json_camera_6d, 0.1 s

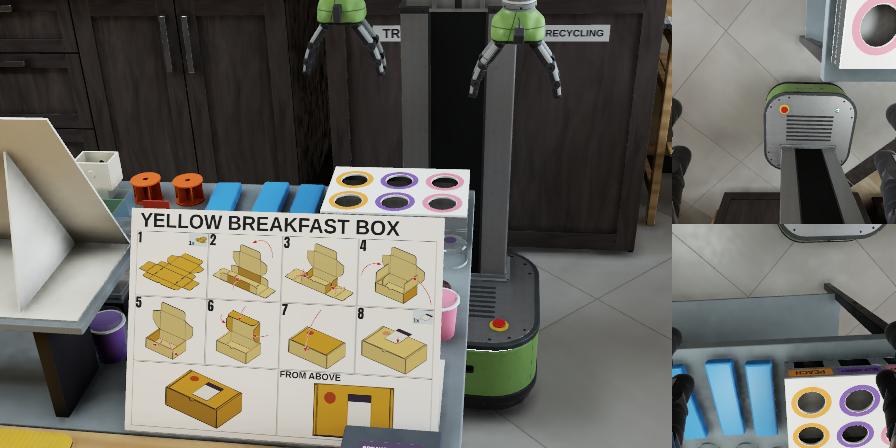R 17 -315 1764, 6 87 50, 98 5 -19, 126, tips 18 -74 147, 18 74 147, -18 74 147, -18 -74 147. L 326 -249 1613, 5 87 50, -98 -5 19, 126, tips 18 74 147, 18 -74 147, -18 -74 147, -18 74 147. Base. Camera 1604, -5 -87 -50
{"right": {"position": [0.017, -0.315, 1.764], "rotation": [0.186, -0.498, 0.847, 0.981, 0.046, -0.188], "gripper": 0.126, "thumb": [0.018, -0.074, 0.147], "index": [0.018, 0.074, 0.147], "middle": [-0.018, 0.074, 0.147], "ring": [-0.018, -0.074, 0.147]}, "left": {"position": [0.326, -0.249, 1.613], "rotation": [-0.185, 0.497, -0.848, -0.981, -0.046, 0.187], "gripper": 0.126, "thumb": [0.018, 0.074, 0.147], "index": [0.018, -0.074, 0.147], "middle": [-0.018, -0.074, 0.147], "ring": [-0.018, 0.074, 0.147]}, "base": [0.000, 0.000, 0.000]}

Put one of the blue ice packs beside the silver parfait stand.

{"right": {"position": [0.018, -0.315, 1.764], "rotation": [0.186, -0.498, 0.847, 0.981, 0.047, -0.187], "gripper": 0.126, "thumb": [0.018, -0.074, 0.147], "index": [0.018, 0.074, 0.147], "middle": [-0.018, 0.074, 0.147], "ring": [-0.018, -0.074, 0.147]}, "left": {"position": [0.327, -0.248, 1.613], "rotation": [-0.185, 0.496, -0.848, -0.981, -0.048, 0.187], "gripper": 0.126, "thumb": [0.018, 0.074, 0.147], "index": [0.018, -0.074, 0.147], "middle": [-0.018, -0.074, 0.147], "ring": [-0.018, 0.074, 0.147]}, "base": [-0.002, -0.010, 0.015]}
